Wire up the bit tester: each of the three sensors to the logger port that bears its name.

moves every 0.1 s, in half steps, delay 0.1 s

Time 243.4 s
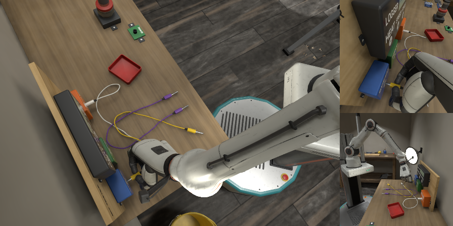C570 R489677258473588461455524586000t525551654i526579657m509563589r485561579l469559572e592542290

R490498493500504500500t503519490i504482490
R487498492500504500500t504522489i504480489
R487498492500504500500t505524487i505478487
R486498491501504502500t506526485i505476485
R486498491500504500500
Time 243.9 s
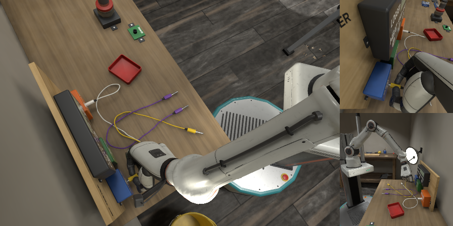C570 R487677256471588462459524588000t523552654i526578656m509563589r485561579l469559572e591544288

R487498492500504500500
R485498494498504501500
R484498492498504501500
R480498490500504500500t505526486
hold
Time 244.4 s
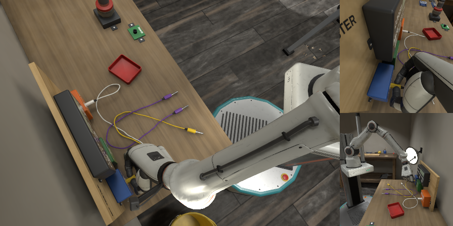C570 R486677256470588463462524589000t522552654i526579656m509563589r485561579l469559572e590545287

hold
hold
R494500499500494500500
R502500503500490500500
R504500505500492500500
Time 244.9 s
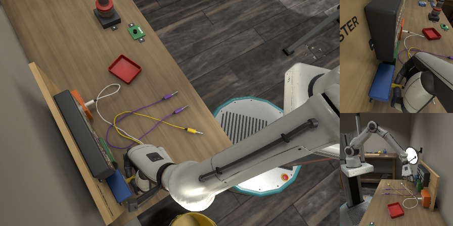C570 R486677255470588463460524589000t521552654i526579657m509563589r485561579l469559572e590545288

hold
hold
Rt505520490i504481489
R500500500t502507497i501493497
Rt500499500i501500500l500500501
R501500502t500499500i500501500l500500501
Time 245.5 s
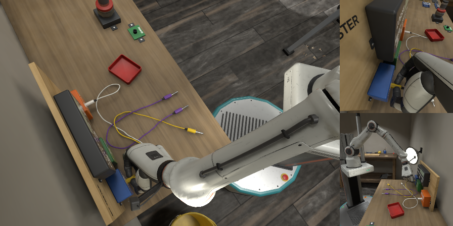C570 R486677256471588462459524588000t521552654i526579657m509563589r485561579l469559572e590544288

Rt500498500i500502500l501500500
R504498502t500498500i500503500l501500500
R509486506t501495500i500508500m500499502r500499502l501499501
R518472511t502490500i498512499m500499508r500500505l500500504
R525470513t502493500i498508500m500499508r500499506l501499505
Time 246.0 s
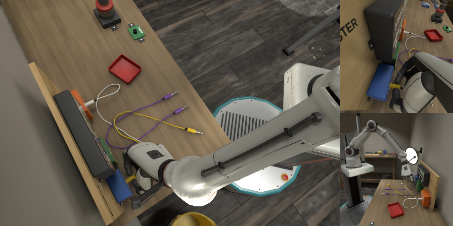C570 R488674257471588462458524588009t522545654i526588656m509562592r485561581l468559574e592542289

R526476515t502498500m500500509r501495507l502496506
R517486510t501501500m499500508r501497508l501497507
R506494505m499500506l501499505
Rr500501504l500501504
Rm500500502r500500503l501500502
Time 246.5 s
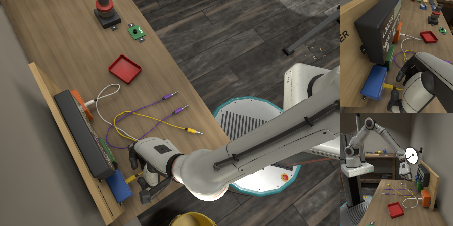C570 R491671259471588462458524588013t524542654i524592657m509562604r486558592l469556583e595538291

R502496503500498500500
R514488515497490500500t501502500i501497499m500500501r499500500l501500500
R525480529496480501500t500501500i500498500r499500500
R527480542494466502500t500503499i500496498m500500499r500500499
R521486547491454504500t500500501i499500500m500500501r500500501
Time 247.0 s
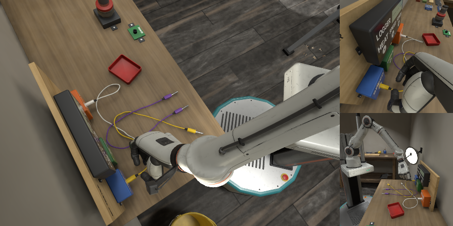C570 R495668264477587456445526580011t524544654i525590656m509561605r486557593l470556584e599533297

R516492551490450507500l500500501
R515494556490450510500t500499501i500501501
R511496562490452513500
R508496564486454515500
R506500568483454518500
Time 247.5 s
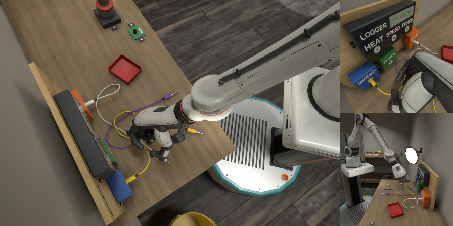C570 R498667276492581442416525547011t524543655i525590657m509561605r486557594l470556585e601530310

R505502569482456516500
R504504572480456517500
R506504568480456517500
R504504562482456516500
R501504557485454516500
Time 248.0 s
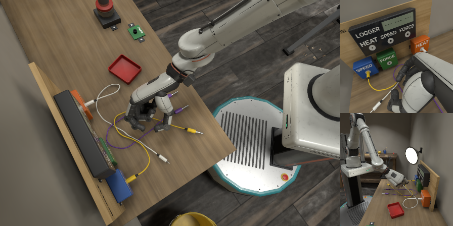C570 R500667295510570429401513499011t524543655i525590657m509561605r486557594l470556585e589539331

R500506553489454518500
R502504549492454519500
R501502542494452519500
R501504537496452518500
R501504532500454517500
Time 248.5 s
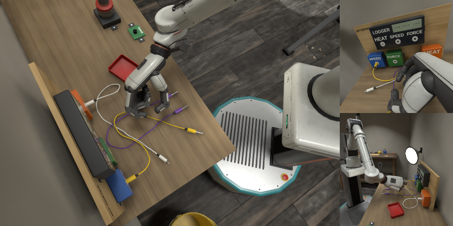C570 R501668308530569434411495455011t524543655i525590657m509561605r486557594l470556585e578556344

R502502529503454518500
R502500526504454519500
R503502523506454518500
R503502520508452517500
R503502518509452516500
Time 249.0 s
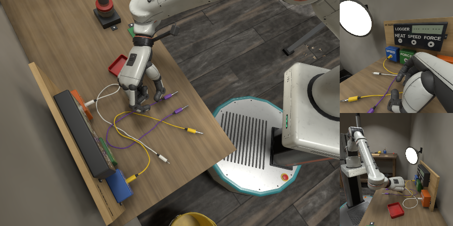C570 R502670316542578454442485420011t524543655i525590657m509561605r486557594l470556585e571569346

R504502515511454514500
R506502515511452514500
R508504514512452513500
R508504511513452510500
R507504510512450509500
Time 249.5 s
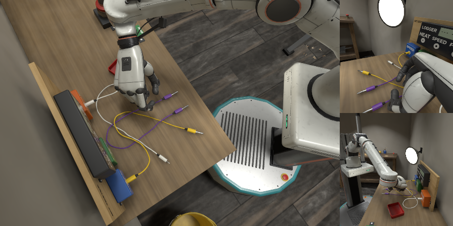C570 R503671322545588484485489402011t524543655i525590657m509561605r486557594l470556585e566578341

R510508510513450508500
R513512508514452505500
R515512506511454502500
R516518508508464497500
R519522508505476496500
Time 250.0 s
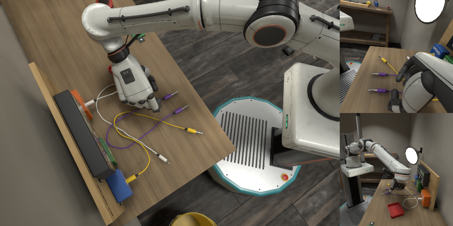C570 R506675326543590512528499404011t524543655i525590657m509561606r486557594l470556585e562588333

R515516506502488496500
hold
hold
hold
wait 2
R504498499
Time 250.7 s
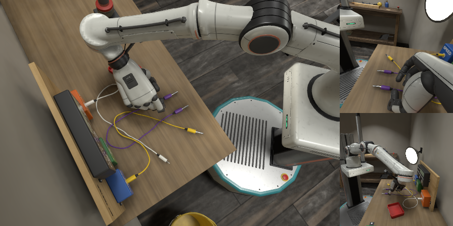C570 R507677327544589515533500406011t524543655i525590657m509561606r486557594l470556585e561590332

hold
hold
hold
R517510502501500502500
R530524507
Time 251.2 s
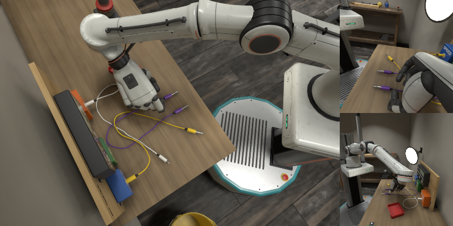C570 R509679327543589515533500406011t524543655i525590657m509561606r486557594l470556585e561588332

R534530509
R530530507498498501500
R521528504
R510522503
R504512502501500502500
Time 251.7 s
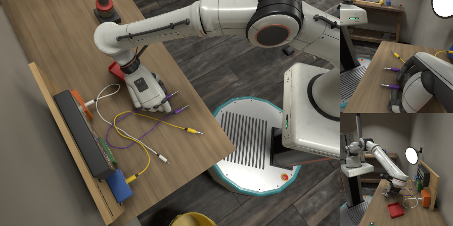C570 R515687329543589515534500406011t525544655i525590657m509561606r486557594l470556585e562584333

hold
hold
Rt500503500i500498500
Rt499505500i500495500
hold
Rt499503500i500496500
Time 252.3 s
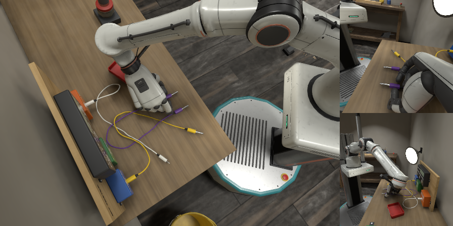C570 R515687329542589516534501406008t525546654i525588656m509561606r486557594l470556585e562584333

Ri500496500
Rt499502500i500496500
Rt499502501i500496501
Rt499503501i500496501
Rt499504500i500496500
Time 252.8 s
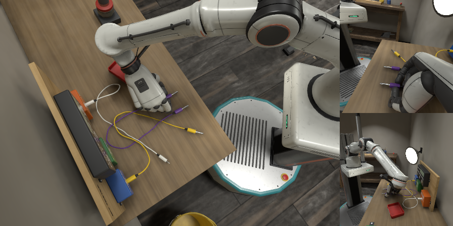C570 R515687329542589516534501406002t525549654i526583656m509561605r486557594l470556585e562584333

Rt499500499i500499499r500500499l501500499
Rt500502498i501497498m500501497r500500497l501500497
Rm500499495r500500496l501500496
Rt500503499m500500495r500500496l501500496
Rm500500495r500500496l501501496
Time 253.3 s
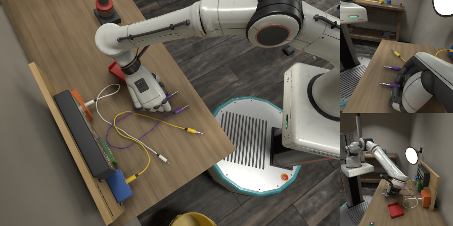C570 R515687329542589516534501406000t525550654i526581656m509561602r486557591l470556582e562584333

Ri500497499m500500495r500500496l501501496
Rm500500496r500501496l500501497
Rm500500496r500501496l500501497
R503498500t500504499i501496499m500501497l500501497
R503486500t501509497i502491496r500502498
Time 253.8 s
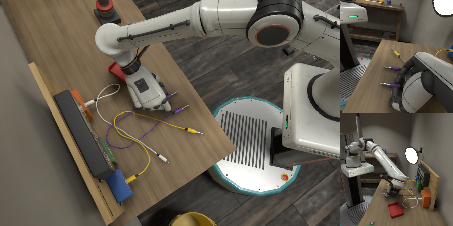C570 R515687329542589516534501406000t525550654i526581656m509562595r486558585l470557577e562584333

R503472500t501513495i502488494m500501498r499502498
R502462499500504500500t501509496i501492496m500501497r499501497l500501498
R500464497500510503500t500507497i501494497m500501497r499501497l500501498
R498470497501526504500m500501497
R496478495501540504500r500502498
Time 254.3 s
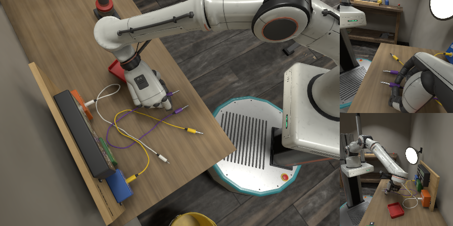C570 R514680328542590514528502404000t525551654i526580656m509563590r485560581l469559573e565576334

R495484494501548504500t500508497i501493497
R493486490504550505500t500509496i501491496
R492488489505550504500t501511495i502490495
R490490487505550504500t501512494i502488494
R490492487506550501500t502514493i503487493
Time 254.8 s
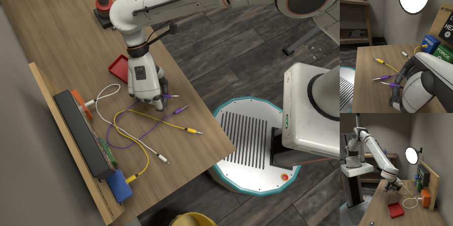C570 R512676325542591499488505401000t525552654i526580656m509564589r486561580l469559573e571565338

R491492484507550500500t502516492i503486492
R490494483508550497500
R490494483508550497500i502485492
R490496483508548497500
R490496483506548495500
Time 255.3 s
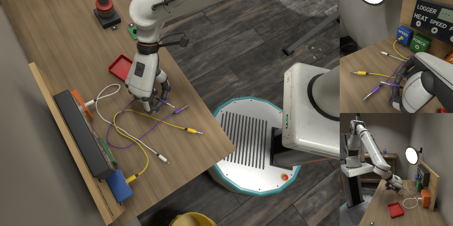C570 R509675319541590484439514422000t526552654i527579656m509564589r486561580l469559573e579551337

R490496483506548495500
R490496483506548495500
R490496480506550495500
R490496480506550495500
R490496480505548496500
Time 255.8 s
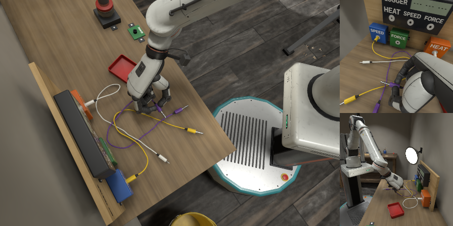C570 R505675314536589470411522459000t526552654i527579656m509564589r486561580l469559573e586542333

R490496480505550496500
R490496480503550498500
R490496477504548499500
R490498477503550500500
R491498474504550502500
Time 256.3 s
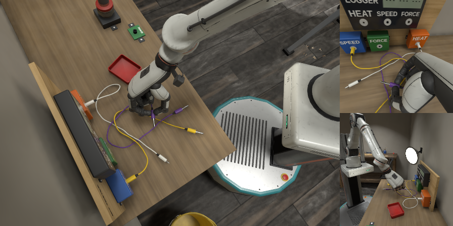C570 R501674307522589459404526505000t526552654i527579656m509564589r486561580l469559573e592536326

R489498473504548505500
R488498471505548506500
R490500470504544509500
R487496470505538514500
R487498470506534511500
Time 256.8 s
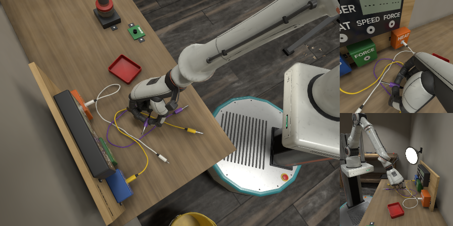C570 R496674300497590457415520548000t526552654i527579656m509564589r486561580l469559573e596532316

R485500471505532506500
R485504471502532503500
R481502472500530500500
R479502473498528497500
R479502476494528495500
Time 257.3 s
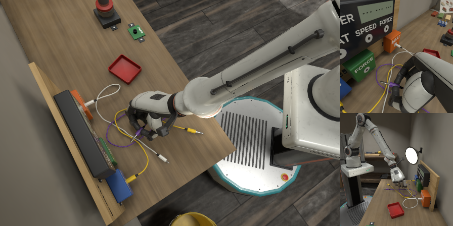C570 R490675292481590462432516572000t526552654i527579656m509564589r486561580l469559573e594535308

R479504476492526493500
R475504477492520493500
R476506481492514493500
R484502489495508496500
hold
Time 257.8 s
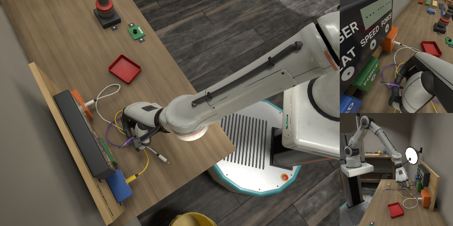C570 R484677286479589461448524582000t526552654i527579656m509564589r486561580l469559573e590539304

Rt502515493i502488495l500500499
Rt501510495i501492497m500501499r500501499l500501499
Rt500508496i500494498
hold
R501498502t501508496
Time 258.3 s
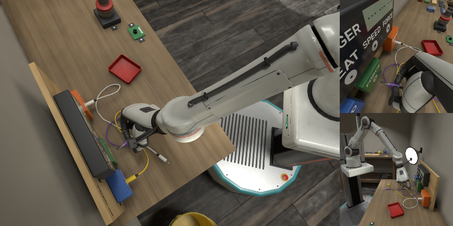C570 R483677285479589460449525583000t526552655i526580657m509565588r486562579l468560572e589539304

Rm500499501
hold
hold
R496498498500506503500
R488498494498510504500
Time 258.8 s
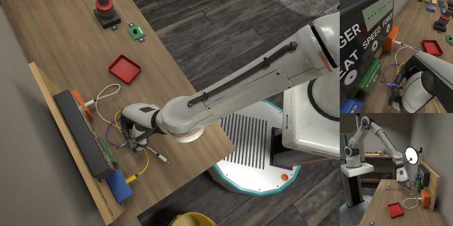C570 R483677285478589460450525583000t526552654i526580657m509564589r486562579l468560572e589540303

R486500491500510503500
R487500492498506501500
R488498491
R487496492
hold
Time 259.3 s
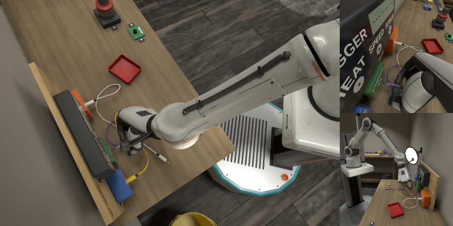C570 R479677283475588461454525585000t526552654i526580657m509564589r486562579l468560572e587542301

R499496498
hold
hold
R501498502t500509496i502491495l501499501
Rt500511495i502489494
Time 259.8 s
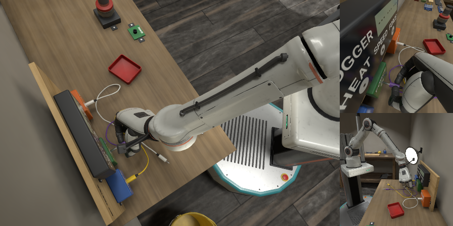C570 R478677282474588461454525585000t526552654i526580657m509564589r486562579l468560572e587543301

R495498496t501512494
R488498494500502500500t501513494i502488494
R487498492
R490496493500502500500t502514494i503487493
R490496493501504502500t504517492i503485492
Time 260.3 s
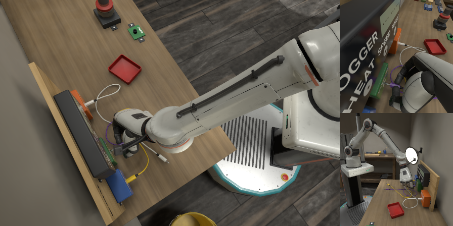C570 R476677281474588461455525586000t523552654i526579657m509564589r486562579l469559572e585544301

R487496492t505519490i504482490
R488498494500504500500t505521488i504480488
R488498494498504501500t506524487i505478487
R487498492498504501500t506526485i505476485
R484498492500504500500
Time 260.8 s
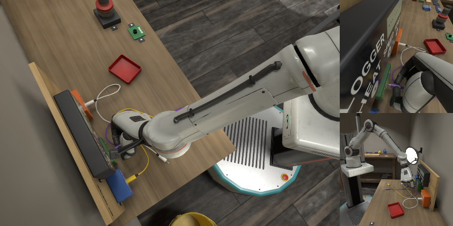C570 R474677280472588462458524588000t522552654i526579657m509564589r486562579l469559572e584545299

R481498492500504500500t506526486i505475484
R480498490500504500500
R484498492500504500500
R483498490500504500500
R484498492500504500500
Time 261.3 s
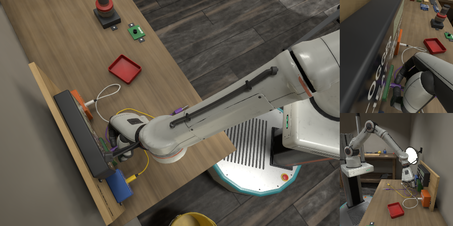C570 R472677279471589463461524589000t521553654i527579657m509564589r486562579l469559572e583547298

R481498492498504501500
hold
hold
hold
R494500499500494500500
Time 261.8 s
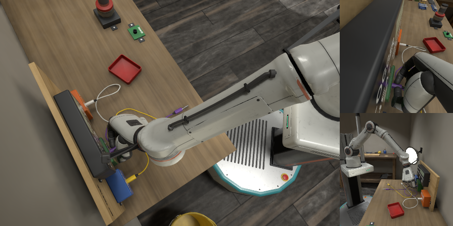C570 R471677278470588464464525590000t519553654i527579657m509564589r486562579l469559572e583548297

R501500504500488500500
R504500505
hold
hold
R498500501t505520490i503481488
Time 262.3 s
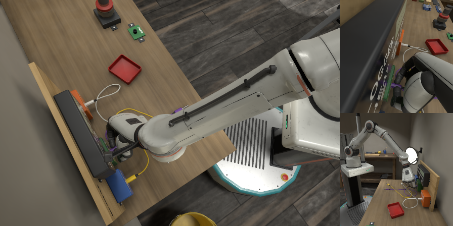C570 R472677278472588462459525588000t521553654i527579657m509564589r486562579l469559572e583547299

Rt502507497i501493497
Rt500499500i500501500
Rt500499500
R501500502t501498500i500502500
R504498502t501498500i500503500
R510486507t501495500i499507500m500499503r500499502l500499502
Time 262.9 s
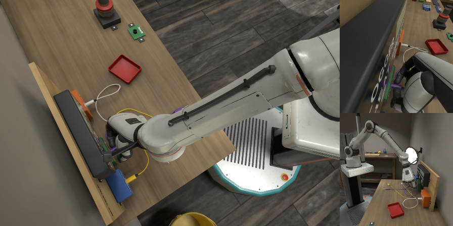C570 R472677278472588462459525588002t521550654i527581657m509564589r486562579l469559572e583547299

R518472511t502489501i498511500m500499508
R524468515t503493500i498508499m500497510r500499506l501497507
R526476515i499504500m500499510r500497510l501499504
R517486510t502501500m500500508l502497505
Rr500500504l501498504
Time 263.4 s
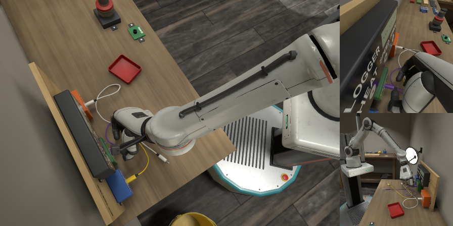C570 R476671281472588462459525588014t524541654i525591657m509561601r486558588l469557578e588541301

Rr500500503l501498504
Rm500500501
R505496504500498500500i500499500m500500501r500498503l500501503
R518488511500492500500t500503499i500497499m500500499r500499501l500501501
R530478517501484502500t500501500i500499500m500500501r500499501l500501502
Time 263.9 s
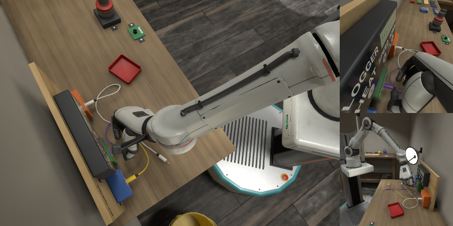C570 R477671282473588462458525587013t524542655i525591657m509562605r486557593l470555584e589541301

R532478516501474502500
R530486513501466502500
R526492511502464503500
R525492506504462505500
R522494503502462506500
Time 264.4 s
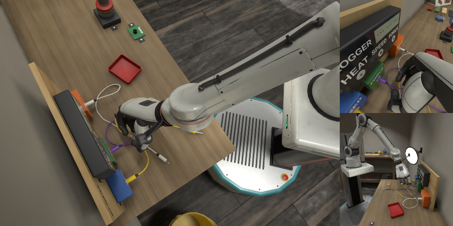C570 R486667285483589457431521570011t524544655i525590657m509562606r486557594l470555585e596533308

R521496504502462506500
R521500504503464508500
R520500503503464510500
R518500501502470509500
R516500501500476507500
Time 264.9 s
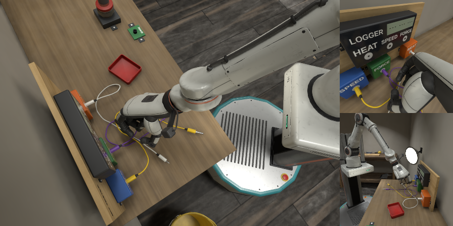C570 R491667285492589456411513543011t524544655i525591657m509562606r486557594l470555585e598531312

R514500499501478504500
R517502500500472507500
R520504500499468508500
R520504500499466508500
R520504500499462508500
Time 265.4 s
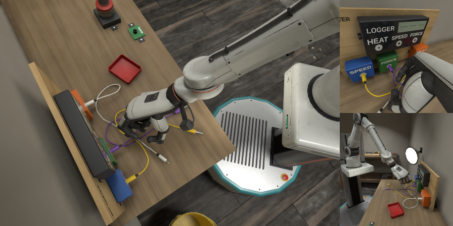C570 R495667285497589455402507520011t524544655i525591657m509562606r486557594l470555585e598531315

R519506498498462507500
R519508498496462505500
R518508497497462502500
R516508495497462502500
R514508495498464504500
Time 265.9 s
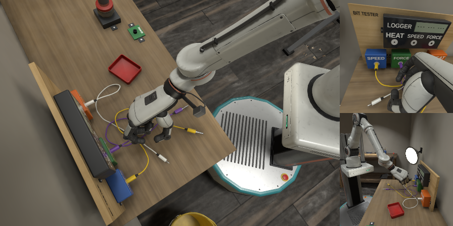C570 R500670284509589455401502484011t524544655i525591657m509562606r486557594l470555585e593534320

R515512494500462503500
R514514492498462501500
R514516489498464501500
R514520485500470500500
R514524482500478500500
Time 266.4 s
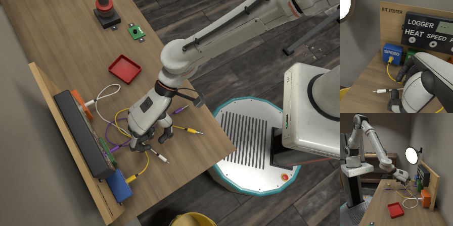C570 R505675281523589461414500449011t524544655i525591657m509562606r486557594l470555585e585542323

R509518488500488500500
hold
R501498502
hold
R503498500
